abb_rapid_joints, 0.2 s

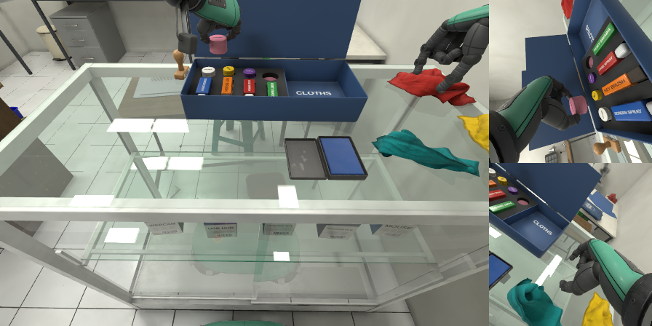R joints 119 78 -98 100 -85 67 -162, 515 -353 133, -2 14 -99, 99 13 -1, 33, tips 15 14 125, 15 80 125, 7 43 74, -10 40 66, -21 39 59. L joints 113 32 -101 83 78 -40 -25, 672 60 146, 67 22 -71, -31 95 0, 21, tips 15 -22 125, 15 -72 126, 6 -45 63, -10 -42 56, -22 -41 51. Torso joints 290. Base. Head 0 44. Camera 115 0 337, 66 0 -75, 0 -100 0
T_ROB_R: MoveAbsJ [118.9,78.3,-98.0,100.0,-85.3,67.4,-162.1], vmax, fine, tool0;
T_ROB_R: g_MoveTo 32.5;
T_ROB_R: Set_thumb [14.6,14.0,124.5];
T_ROB_R: Set_index [14.6,79.6,125.3];
T_ROB_R: Set_middle [6.6,43.3,74.4];
T_ROB_R: Set_ring [-9.6,40.0,65.9];
T_ROB_R: Set_little [-21.0,39.0,59.4];
T_ROB_L: MoveAbsJ [112.9,31.9,-101.3,83.0,78.3,-40.2,-25.1], vmax, fine, tool0;
T_ROB_L: g_MoveTo 21.5;
T_ROB_L: Set_thumb [14.8,-21.9,124.5];
T_ROB_L: Set_index [15.0,-71.9,125.6];
T_ROB_L: Set_middle [6.5,-44.8,62.8];
T_ROB_L: Set_ring [-10.4,-42.1,56.4];
T_ROB_L: Set_little [-21.8,-41.0,51.3];
Set_torso [290.4];
Set_base [0.0,0.0,0.0];
Set_head [-0.1,44.0];

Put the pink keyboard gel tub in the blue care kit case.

T_ROB_R: Set_thumb [14.7,13.9,124.5];
T_ROB_R: Set_index [14.6,79.7,125.2];
T_ROB_R: Set_middle [6.6,43.3,74.5];
T_ROB_R: Set_ring [-9.7,40.0,66.0];
T_ROB_R: Set_little [-20.4,39.1,58.9];
T_ROB_L: MoveAbsJ [113.1,23.2,-101.6,79.0,73.0,-42.7,-15.6], vmax, fine, tool0;
T_ROB_L: g_MoveTo 6.5;
T_ROB_L: Set_thumb [16.1,-32.9,122.5];
T_ROB_L: Set_index [16.3,-60.4,123.5];
T_ROB_L: Set_middle [6.5,-44.8,62.7];
T_ROB_L: Set_ring [-10.6,-42.3,56.2];
T_ROB_L: Set_little [-21.3,-41.0,51.2];
Set_base [-0.2,0.1,0.0];
